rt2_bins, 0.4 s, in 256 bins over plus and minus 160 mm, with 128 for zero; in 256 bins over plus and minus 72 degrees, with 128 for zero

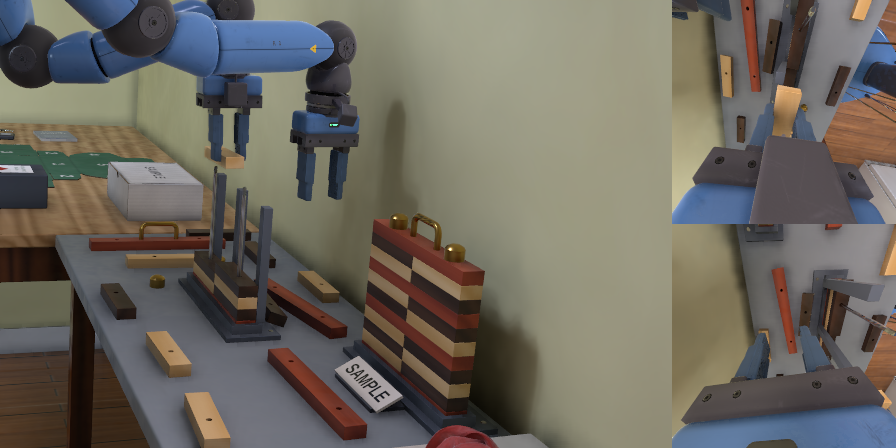R 656 -65 210, 0 0 -100, -99 -17 0, 44. L 536 40 249, 4 -4 -100, -100 -1 -4, 29. Base. Camera 85 -1489 520, 38 90 -23, 93 -37 9

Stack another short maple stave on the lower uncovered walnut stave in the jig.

0 128 128 128 128 128 128 136 122 128 124 128 128 128 253 128 128 128
